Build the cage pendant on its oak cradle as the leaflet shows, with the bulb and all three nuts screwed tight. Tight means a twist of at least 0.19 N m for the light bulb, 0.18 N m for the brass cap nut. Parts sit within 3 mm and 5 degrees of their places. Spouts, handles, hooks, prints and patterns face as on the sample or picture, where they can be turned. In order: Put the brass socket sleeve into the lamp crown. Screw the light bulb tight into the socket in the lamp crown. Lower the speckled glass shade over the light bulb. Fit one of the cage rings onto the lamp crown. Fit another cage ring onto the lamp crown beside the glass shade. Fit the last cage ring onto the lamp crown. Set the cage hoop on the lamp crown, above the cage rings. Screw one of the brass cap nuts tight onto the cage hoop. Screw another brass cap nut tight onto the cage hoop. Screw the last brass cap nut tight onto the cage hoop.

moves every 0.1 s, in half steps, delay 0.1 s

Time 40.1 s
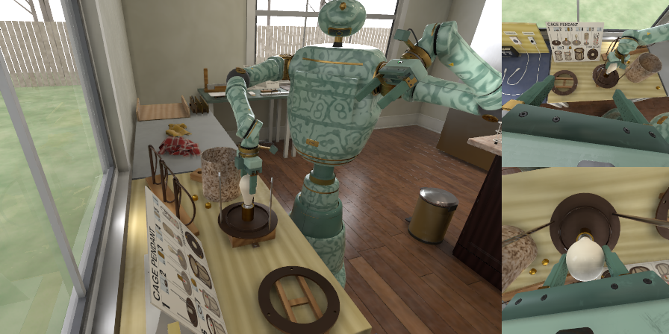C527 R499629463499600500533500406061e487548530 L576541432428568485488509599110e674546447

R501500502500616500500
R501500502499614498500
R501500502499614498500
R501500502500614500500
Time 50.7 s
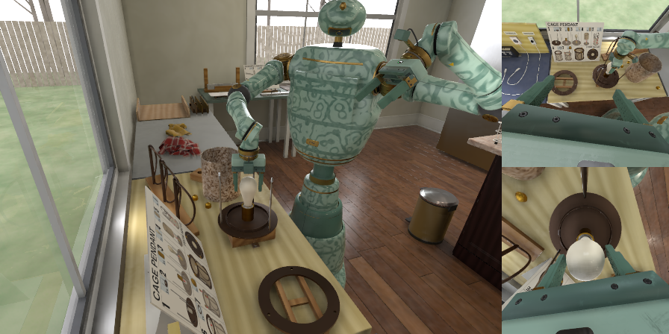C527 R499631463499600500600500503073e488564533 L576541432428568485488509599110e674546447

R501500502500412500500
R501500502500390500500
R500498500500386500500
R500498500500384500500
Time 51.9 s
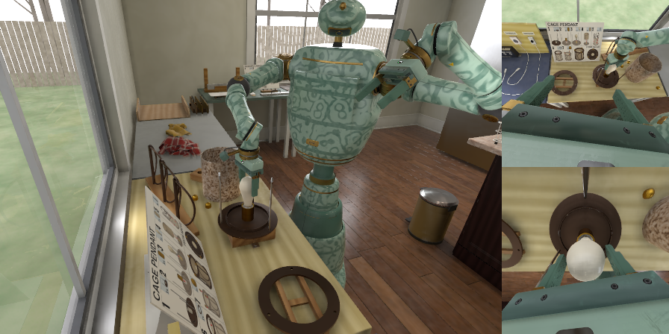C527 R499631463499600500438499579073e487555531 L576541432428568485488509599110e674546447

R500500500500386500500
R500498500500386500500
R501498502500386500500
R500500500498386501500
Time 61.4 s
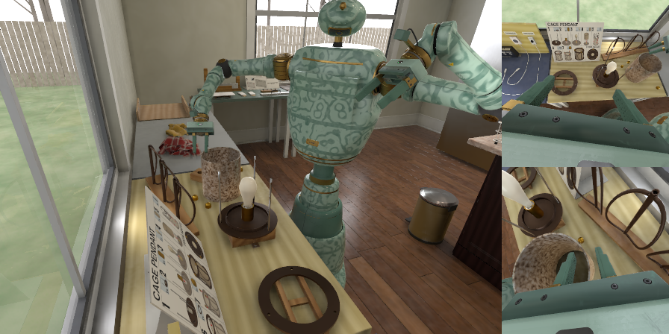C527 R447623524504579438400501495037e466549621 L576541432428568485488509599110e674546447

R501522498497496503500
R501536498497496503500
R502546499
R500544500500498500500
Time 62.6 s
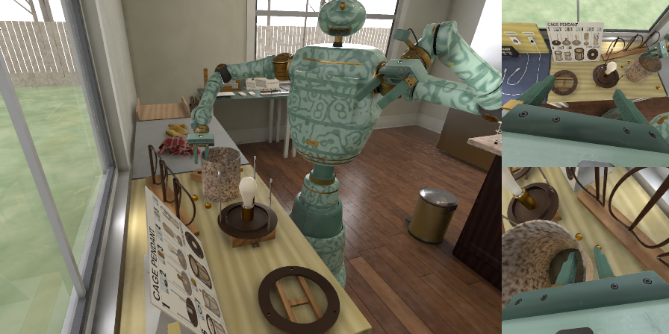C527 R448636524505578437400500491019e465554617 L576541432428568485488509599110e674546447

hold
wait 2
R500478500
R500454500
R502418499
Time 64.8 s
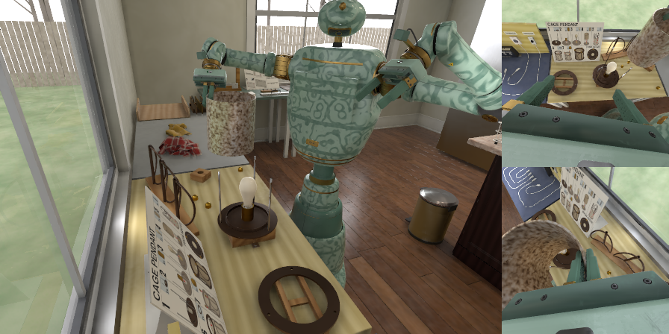C527 R462564492492577437400498509007e460531598 L576541432428568485488509599110e674546447

R551480409498510494500
R550494413498510494500
R544506421499510496500e519486414
R532516445499506496500
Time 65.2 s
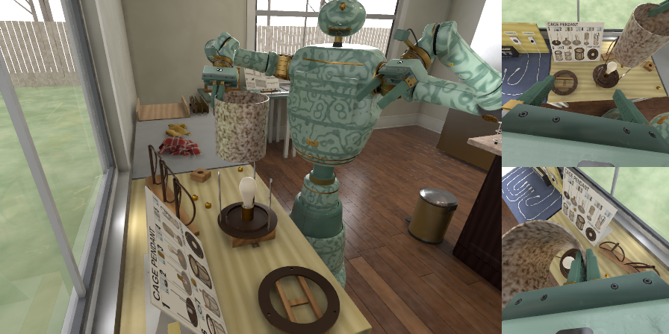C527 R472560472487577438402498518007e462526576 L576541432428568485488509599110e674546447

R519518472501504496500
R507514494
R502504501
R502498501
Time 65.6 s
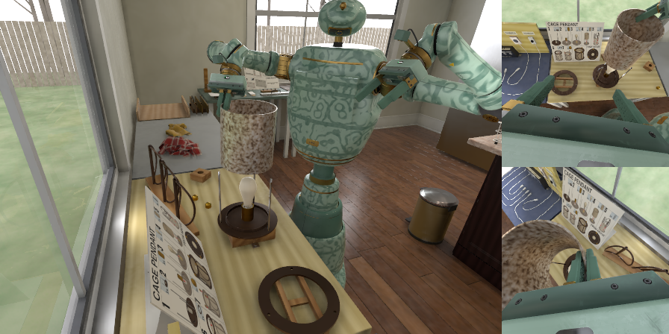C527 R477565463483577439403497522007e464526566 L576541432428568485488509599110e674546447

R502496501498500494500
R502496501498500492500
hold
hold
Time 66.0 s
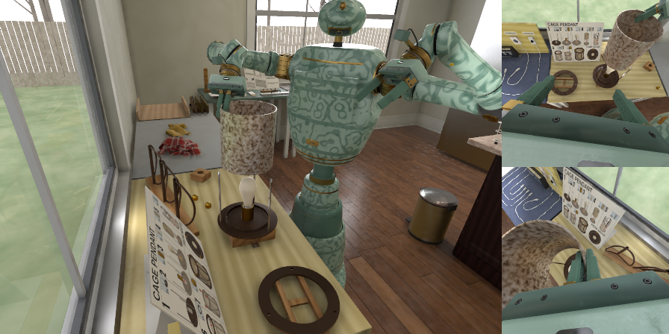C527 R477565463485578439403498522007e464526566 L576541432428568485488509599110e674546447

hold
R505494503498500494500
hold
R503502503
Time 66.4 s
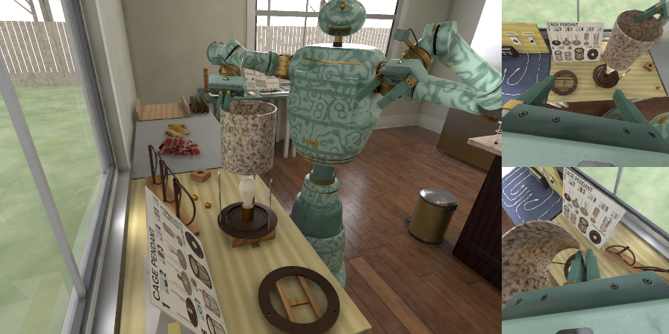C527 R477565463485578439402499522007e464527566 L576541432428568485488509599110e674546447

R505514505496502495500
R507534504
R505554503498500494500
R503570503
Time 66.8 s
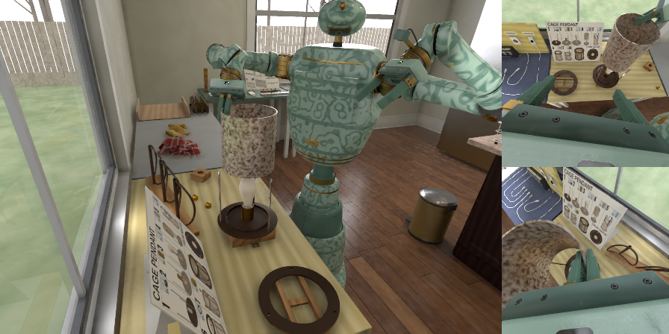C527 R477569463485577437403500523007e464529567 L576541432428568485488509599110e674546447

R503576503
R504578505
R504578505
R504580505
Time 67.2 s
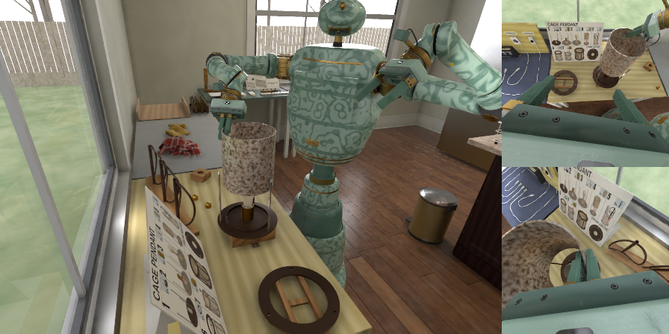C527 R477586463485577437403500523007e463538566 L576541432428568485488509599110e674546447

R503580503
R503580503e504538493
R503578503e506540492
R505566505e505536496
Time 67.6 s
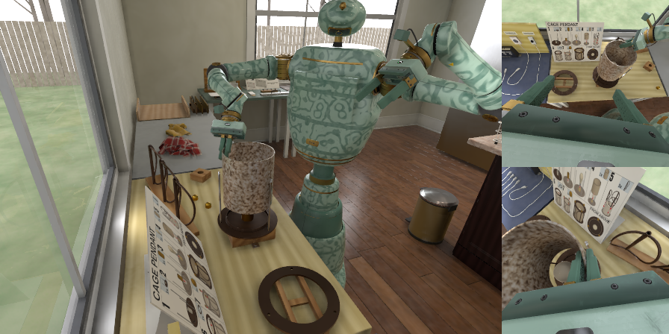C527 R478604464485577437403500523007e463548565 L576541432428568485488509599110e674546447

R505548505500498494500e505530496
R504526505
R504510505
R503500503
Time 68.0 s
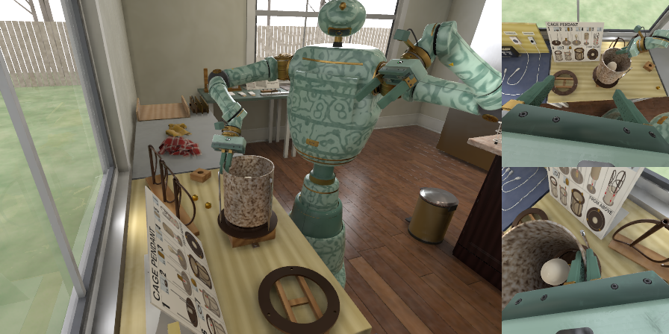C527 R478616464486577438403501522007e464554565 L576541432428568485488509599110e674546447

hold
R502496501
hold
hold
hold
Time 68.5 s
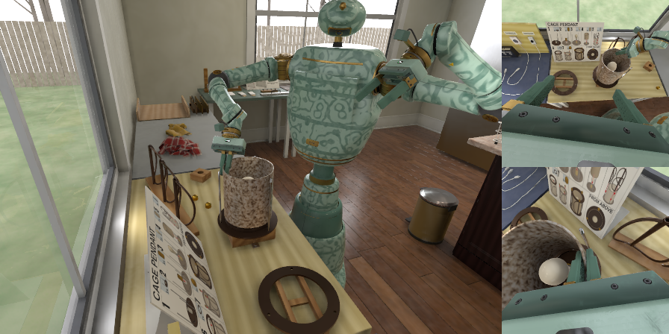C527 R478617464486577438403501522007e464555565 L576541432428568485488509599110e674546447

hold
hold
R505494503
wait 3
R503496503
R503500503499500496500
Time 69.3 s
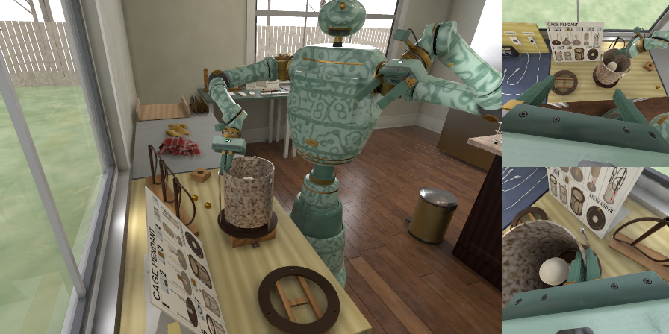C527 R478617464486577438403501522007e464555565 L576541432428568485488509599110e674546447

R501504504
R502506501
R502506501
R502506501
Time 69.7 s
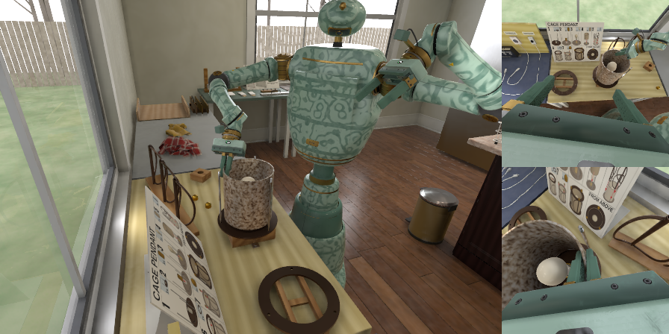C527 R478619464486577438403500522007e465556564 L576541432428568485488509599110e674546447

R503506503499500496500
R503506503
R503506503
R503504503
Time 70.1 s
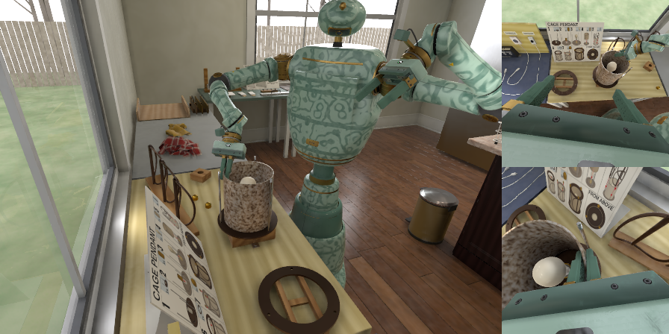C527 R478622464486577438403500522007e465558564 L576541432428568485488509599110e674546447

R505502503
hold
hold
hold
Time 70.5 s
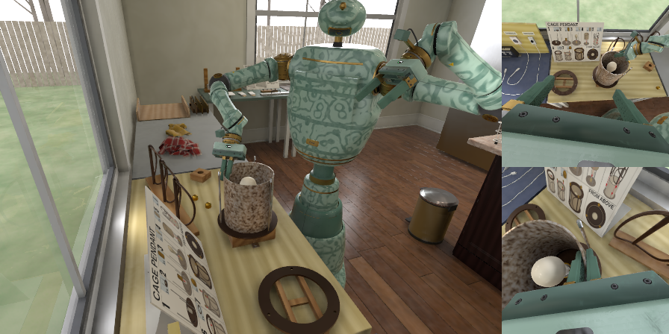C527 R478622464486577438403500522007e465558564 L576541432428568485488509599110e674546447

R501494502
hold
hold
hold
hold
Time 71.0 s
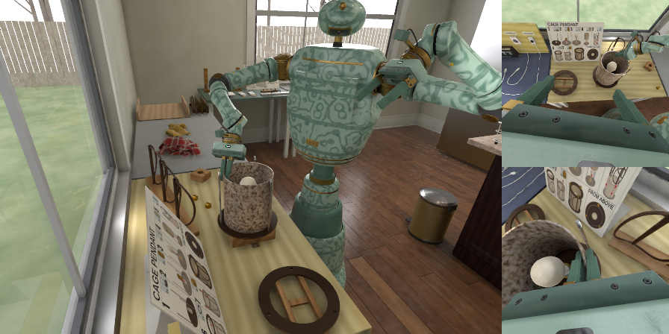C527 R478622464486577438403500522007e465558564 L576541432428568485488509599110e674546447

R502498501500500500517
hold
hold
R501502502
R501496502
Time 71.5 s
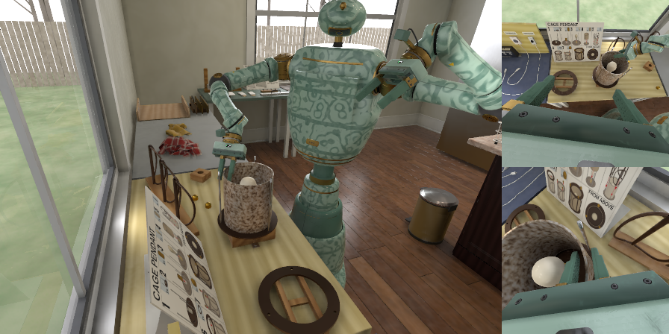C527 R478622464485577438403499522024e465558564 L576541432428568485488509599110e674546447

R501478502
R501454502
R502428499
R500414500
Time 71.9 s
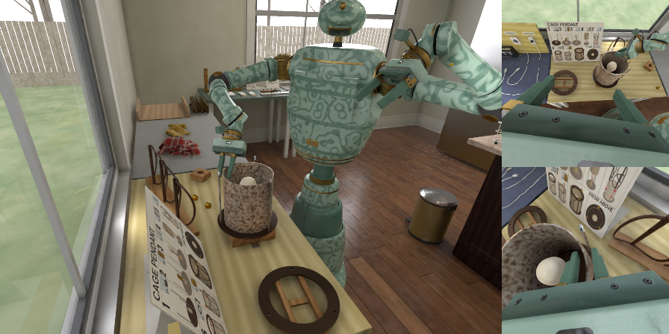C527 R478618464486577438403500522024e465556565 L576541432428568485488509599110e674546447

R500426500
R501452502
R500476500
hold
